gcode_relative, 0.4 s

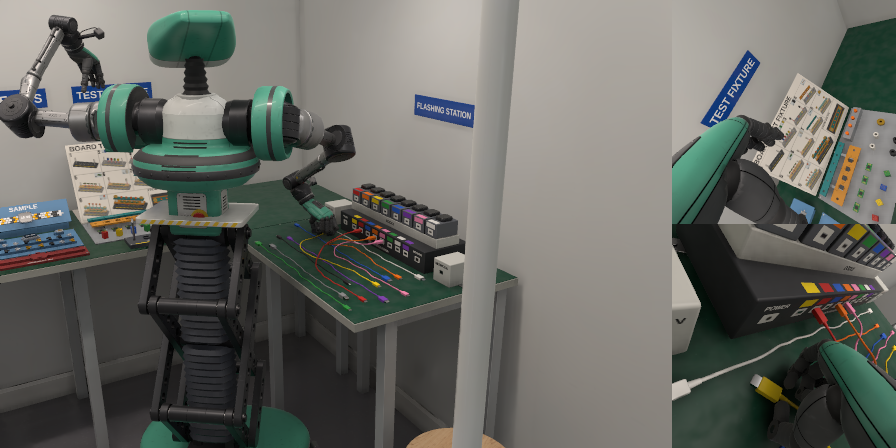R 462 -267 -5, 0 0 -100, -34 -94 0, 6, tips 17 32 106, 18 63 107, 6 43 74, -10 40 66, -22 39 60. L 370 467 510, 0 0 -100, -100 0 0, 96, tips 15 12 123, 21 -106 124, 4 -106 125, -13 -107 122, -28 -104 102. Base. Camera -1636 -569 763, 94 12 -32, 12 -99 0

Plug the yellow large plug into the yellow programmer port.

T1 G91 G1 X0.0 Y0.0 Z0.0 A0.0 B0.0 C0.0 S0.2
T1 M100 (thumb) 0.0 0.9 0.1
T1 M100 (index) 0.2 -3.2 -0.6
